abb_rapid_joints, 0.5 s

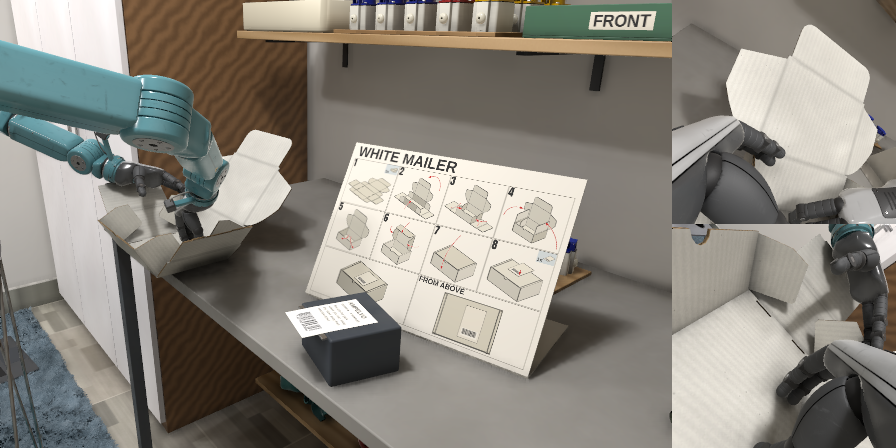R joints 81 20 -111 72 115 -29 -57, 508 -28 818, 11 1 -99, 5 100 1, 50, tips 15 17 124, 20 81 125, 4 84 125. L joints 52 50 -81 97 42 -1 107, 501 91 909, 1 -96 -29, -97 -8 22, 96, tips 15 9 124, 21 -103 125, 6 -105 125. Torso joints 336. Base. Camera 27 -1091 1269, 60 73 -33, 77 -63 2
T_ROB_R: MoveAbsJ [80.9,20.2,-111.0,71.5,114.5,-28.6,-56.8], vmax, fine, tool0;
T_ROB_R: g_MoveTo 50.2;
T_ROB_R: Set_thumb [14.8,17.1,123.8];
T_ROB_R: Set_index [20.5,81.0,125.3];
T_ROB_R: Set_middle [4.3,83.7,125.2];
T_ROB_L: MoveAbsJ [51.5,50.3,-80.6,97.1,41.7,-0.7,106.5], vmax, fine, tool0;
T_ROB_L: g_MoveTo 96.0;
T_ROB_L: Set_thumb [15.1,9.1,123.8];
T_ROB_L: Set_index [21.3,-103.4,125.0];
T_ROB_L: Set_middle [5.5,-105.1,124.7];
Set_torso [335.6];
Set_base [0.0,0.0,0.0];

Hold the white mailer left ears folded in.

T_ROB_R: MoveAbsJ [81.1,21.2,-113.9,74.7,110.0,-22.7,-54.3], vmax, fine, tool0;
T_ROB_R: g_MoveTo 58.2;
T_ROB_R: Set_thumb [15.3,10.2,124.5];
T_ROB_R: Set_index [20.9,82.7,125.6];
T_ROB_R: Set_middle [4.3,83.1,125.8];
T_ROB_L: MoveAbsJ [40.2,52.1,-75.7,100.2,38.7,7.2,100.2], vmax, fine, tool0;
T_ROB_L: Set_thumb [15.1,8.5,124.3];
T_ROB_L: Set_index [21.3,-102.7,124.9];
T_ROB_L: Set_middle [2.6,-101.8,126.1];
Set_base [-0.1,0.0,0.0];
